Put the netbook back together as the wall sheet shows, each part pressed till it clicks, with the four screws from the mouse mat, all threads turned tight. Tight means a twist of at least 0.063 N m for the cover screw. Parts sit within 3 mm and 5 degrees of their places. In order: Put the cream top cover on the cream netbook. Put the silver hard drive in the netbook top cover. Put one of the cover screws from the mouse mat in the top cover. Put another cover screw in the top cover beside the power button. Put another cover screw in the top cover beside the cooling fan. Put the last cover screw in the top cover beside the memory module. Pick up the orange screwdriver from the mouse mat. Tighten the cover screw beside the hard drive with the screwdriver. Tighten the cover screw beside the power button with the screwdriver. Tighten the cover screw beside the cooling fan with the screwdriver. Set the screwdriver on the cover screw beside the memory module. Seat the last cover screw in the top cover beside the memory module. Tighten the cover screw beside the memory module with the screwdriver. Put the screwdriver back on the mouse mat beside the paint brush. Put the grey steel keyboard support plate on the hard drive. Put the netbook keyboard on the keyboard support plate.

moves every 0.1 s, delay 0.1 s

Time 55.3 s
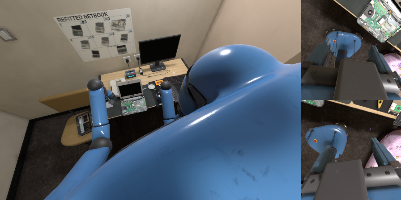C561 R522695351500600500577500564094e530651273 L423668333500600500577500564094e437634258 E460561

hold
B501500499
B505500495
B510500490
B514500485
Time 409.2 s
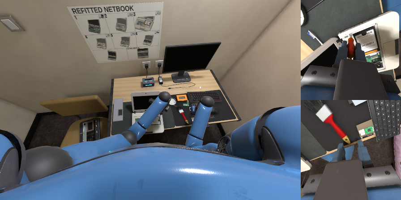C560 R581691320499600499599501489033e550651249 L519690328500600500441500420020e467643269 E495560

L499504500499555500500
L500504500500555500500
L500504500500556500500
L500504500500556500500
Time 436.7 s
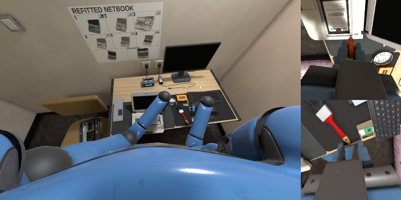C560 R581691320499600499599501489033e550651249 L518688328500600500506500600020e467643268 E495560

L500499500500449500500
L500500500500469500500
L500500500500489501500
hold
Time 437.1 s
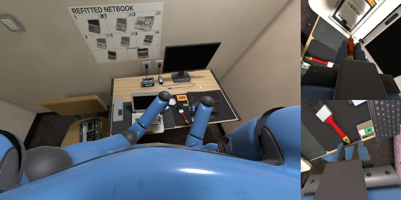C560 R581691320499600499599501489033e550651249 L518688328500600500441500581020e467643268 E495560

hold
L500501500
L500503500
L500505500
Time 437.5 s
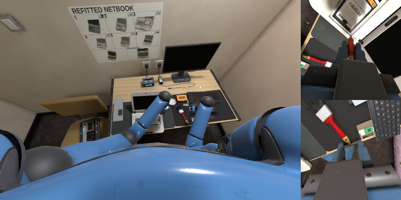C560 R581691320499600499599501489033e550651249 L518689328499600500440500580020e467643269 E495560

L499504500
L499502500
hold
L500501500500500500500
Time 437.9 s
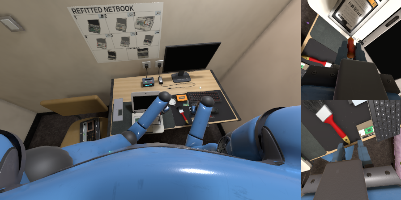C560 R581691320499600499599501489033e550651249 L518690328500600500440500580020e467643269 E495560

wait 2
L500502500
L500503499500504500500
L500504499500523500500
L500504500500544500500
